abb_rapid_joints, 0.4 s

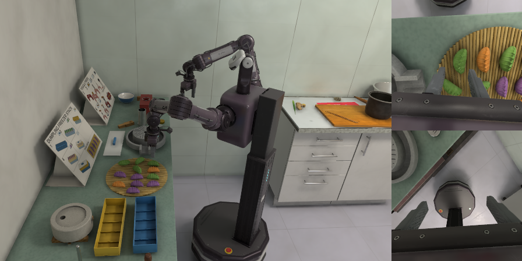R joints 162 7 -142 108 -31 58 -172, 439 -63 244, 0 0 -100, 0 -100 0, 110. L joints -14 122 7 124 -64 20 166, 375 359 86, 0 0 -100, -50 86 0, 42. Torso joints 646. Base. Camera -536 1470 1055, 44 -75 -50, -84 -54 6
T_ROB_R: MoveAbsJ [162.0,6.8,-142.5,107.7,-31.4,57.7,-172.3], vmax, fine, tool0;
T_ROB_R: g_MoveTo 110.0;
T_ROB_L: MoveAbsJ [-14.4,122.4,6.7,124.5,-63.6,19.8,165.6], vmax, fine, tool0;
T_ROB_L: g_MoveTo 42.4;
Set_torso [645.9];
Set_base [0.0,0.0,0.0];

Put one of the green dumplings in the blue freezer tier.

T_ROB_L: MoveAbsJ [-20.3,120.1,5.1,123.9,-59.8,13.5,164.7], vmax, fine, tool0;
